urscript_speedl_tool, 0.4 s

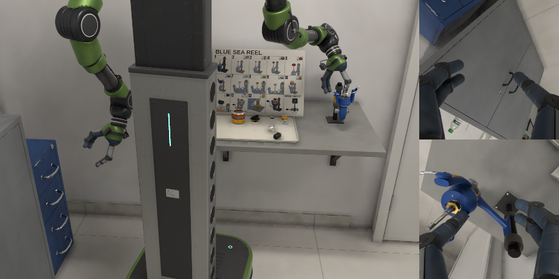R 522 645 1721, 9 99 -13, -56 15 81, 69, tips 0 -41 145, 12 45 147, -12 45 147. L -430 783 1433, -70 71 -5, 53 47 -70, 72, tips 0 45 145, 12 -44 146, -12 -44 146. Base. Camera 1567, 0 45 89, 100 0 0

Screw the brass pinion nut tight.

speedl(in_tool([0.010, -0.018, 0.004, 0.00, 0.00, 0.00]), a=5) # right
rq_move(87) # right
set_thumb([0.000, -0.009, 0.000]) # right
set_index([0.000, 0.000, 0.000]) # right
set_middle([0.000, 0.000, 0.000]) # right
speedl(in_tool([0.001, 0.000, -0.001, 0.00, 0.00, 0.00]), a=5) # left
rq_move(108) # left
set_thumb([0.000, 0.000, 0.000]) # left
set_index([0.000, 0.000, 0.000]) # left
set_middle([0.000, 0.000, 0.000]) # left
set_base([0.000, 0.000, 0.000])
